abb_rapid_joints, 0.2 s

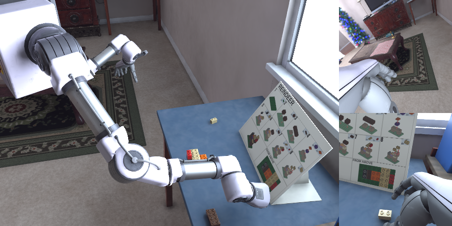R joints 1 49 66 75 -36 14, 458 -616 801, 25 45 -86, 81 -58 -7, 31, tips 15 15 124, 23 78 126, 5 44 74, -11 40 66, -27 37 59. L joints 18 -1 96 140 104 -98, 520 273 865, 12 1 -99, 4 -100 0, 96, tips 15 12 123, 26 -105 124, 5 -106 125, -16 -106 122, -40 -102 103. Torso joints 493. Base. Camera -181 -999 1664, 49 64 -59, 79 -61 -2
T_ROB_R: MoveAbsJ [0.6,49.2,65.6,75.1,-35.8,14.1], vmax, fine, tool0;
T_ROB_R: g_MoveTo 30.7;
T_ROB_R: Set_thumb [15.3,14.9,124.1];
T_ROB_R: Set_index [23.3,77.6,125.6];
T_ROB_R: Set_middle [5.0,43.6,74.0];
T_ROB_R: Set_ring [-11.3,39.9,65.7];
T_ROB_R: Set_little [-27.0,37.4,59.2];
T_ROB_L: MoveAbsJ [17.8,-1.2,95.6,140.1,104.2,-98.2], vmax, fine, tool0;
T_ROB_L: g_MoveTo 96.0;
T_ROB_L: Set_thumb [15.0,12.0,123.1];
T_ROB_L: Set_index [25.9,-105.4,124.4];
T_ROB_L: Set_middle [5.0,-106.2,125.3];
T_ROB_L: Set_ring [-16.1,-106.4,121.7];
T_ROB_L: Set_little [-39.7,-102.1,103.2];
Set_torso [493.1];
Set_base [0.0,0.0,0.0];

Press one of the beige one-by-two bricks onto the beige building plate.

T_ROB_R: MoveAbsJ [1.9,48.2,64.9,73.6,-36.3,14.3], vmax, fine, tool0;
T_ROB_R: g_MoveTo 29.8;
T_ROB_R: Set_thumb [15.3,15.9,124.1];
T_ROB_R: Set_index [23.3,76.6,125.6];
T_ROB_R: Set_middle [5.0,43.7,73.2];
T_ROB_R: Set_ring [-11.4,39.8,65.7];
T_ROB_R: Set_little [-27.4,38.0,59.6];
T_ROB_L: MoveAbsJ [17.9,-1.1,95.5,140.2,104.2,-98.2], vmax, fine, tool0;
